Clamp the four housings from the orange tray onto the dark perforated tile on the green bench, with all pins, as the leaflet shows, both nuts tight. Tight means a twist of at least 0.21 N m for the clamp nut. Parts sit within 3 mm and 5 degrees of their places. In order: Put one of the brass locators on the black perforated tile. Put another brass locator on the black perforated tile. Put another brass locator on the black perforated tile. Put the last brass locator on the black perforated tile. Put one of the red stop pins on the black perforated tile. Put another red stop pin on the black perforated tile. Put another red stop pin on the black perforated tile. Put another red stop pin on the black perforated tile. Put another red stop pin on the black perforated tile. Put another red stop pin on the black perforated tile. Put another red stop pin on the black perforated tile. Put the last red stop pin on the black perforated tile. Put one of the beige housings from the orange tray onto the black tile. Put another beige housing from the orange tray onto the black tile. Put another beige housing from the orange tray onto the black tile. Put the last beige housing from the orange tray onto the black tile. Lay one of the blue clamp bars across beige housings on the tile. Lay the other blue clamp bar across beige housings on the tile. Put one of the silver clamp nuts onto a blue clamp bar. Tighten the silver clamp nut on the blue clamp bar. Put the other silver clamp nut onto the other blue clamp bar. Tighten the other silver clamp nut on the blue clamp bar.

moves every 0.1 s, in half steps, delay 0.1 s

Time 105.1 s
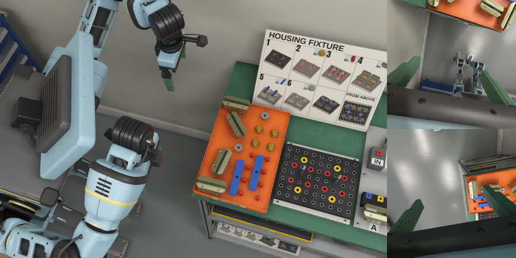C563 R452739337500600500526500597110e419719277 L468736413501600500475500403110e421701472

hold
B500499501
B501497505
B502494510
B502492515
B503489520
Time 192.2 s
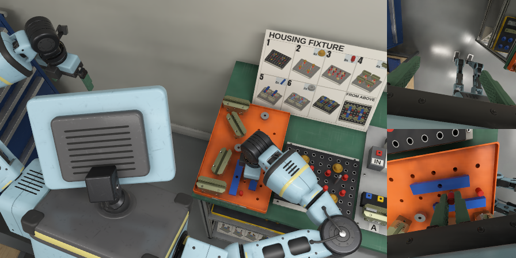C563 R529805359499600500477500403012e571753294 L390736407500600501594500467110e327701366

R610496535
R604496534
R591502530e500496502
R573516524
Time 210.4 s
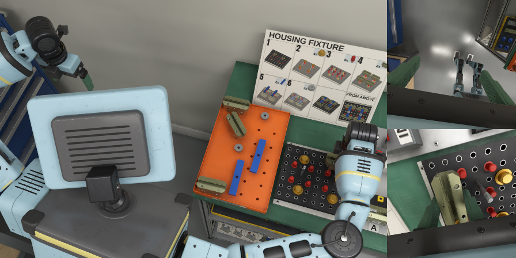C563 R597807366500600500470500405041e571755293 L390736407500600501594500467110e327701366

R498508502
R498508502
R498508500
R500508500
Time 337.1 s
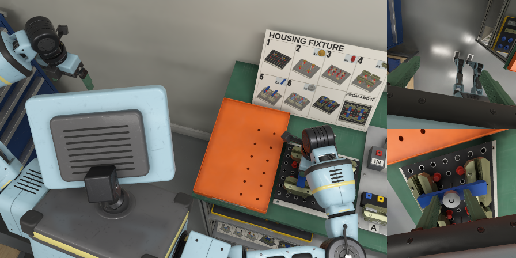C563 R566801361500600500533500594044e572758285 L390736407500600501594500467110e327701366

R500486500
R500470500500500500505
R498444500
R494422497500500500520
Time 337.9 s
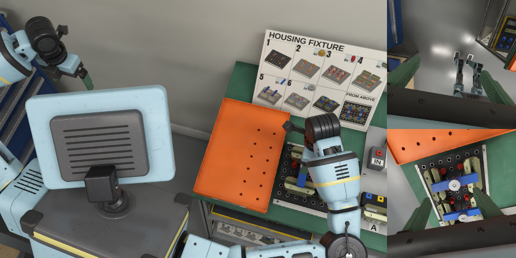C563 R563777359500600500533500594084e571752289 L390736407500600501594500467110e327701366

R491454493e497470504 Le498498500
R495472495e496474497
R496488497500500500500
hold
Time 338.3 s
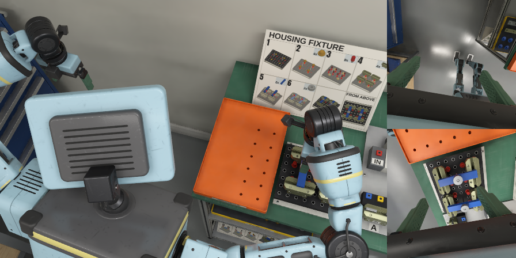C563 R561768357500600499533501594090e571746289 L390737407500600501594500467110e327701366

hold
hold
hold
hold
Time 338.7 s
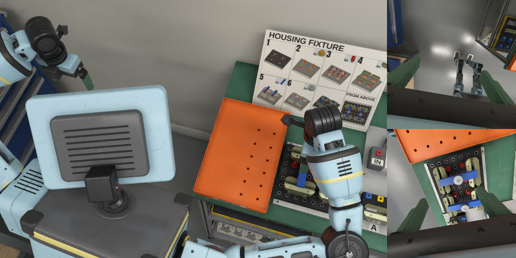C563 R561768357500600500533500594090e571746289 L390736407500600501594500467110e327701366

hold
hold
hold
hold
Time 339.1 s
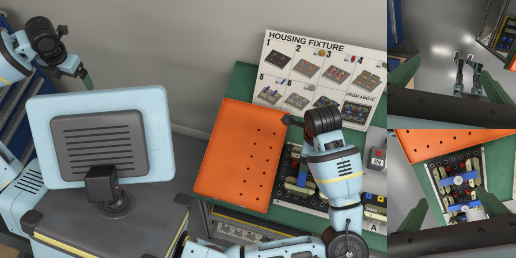C563 R561768357500600500533500594090e571746289 L390736407500600501594500467110e327701366

hold
hold
hold
hold
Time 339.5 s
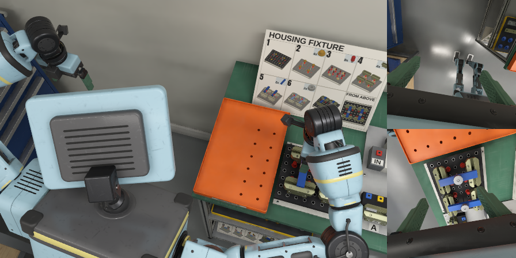C563 R561768357500600500533500594090e571746289 L390736407500600501594500467110e327701366

done
